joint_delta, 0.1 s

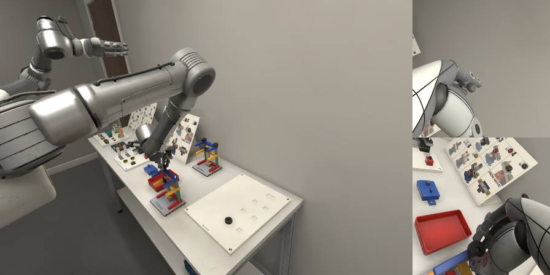R joints 96 36 -129 119 16 -49 126, 554 -18 168, -1 2 -100, 93 36 0, 21, tips 15 31 134, 26 69 135, 6 67 135, -11 46 61. L joints 71 65 -20 131 -133 85 -31, 582 132 694, 66 -75 -11, -74 -67 12, 104, tips 9 10 133, 25 -112 135, 7 -113 135, -11 -113 131. Torso joints 898. Base. Camera 8 -705 684, 72 55 -42, 57 -81 -9

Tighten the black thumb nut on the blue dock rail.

R494434561517692289649485t500514496i499496499m501499500r500500500 L499501501499501498499500 B500500500
